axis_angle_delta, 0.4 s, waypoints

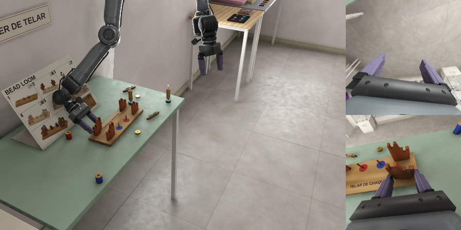R 346 -562 52, 67 43 -61, 54 -84 0, 56. L 556 -42 301, 28 -2 -96, -2 100 -3, 94. Base. Camera 1538 -939 952, -68 47 -57, 56 83 1

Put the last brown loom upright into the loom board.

right position: -0.2 0.4 -1.3; rotation: -0.11 0.99 0.02 1.1; gripper: 4.6
left position: -0.1 0.1 0.0
base: 0.0 0.0 0.0
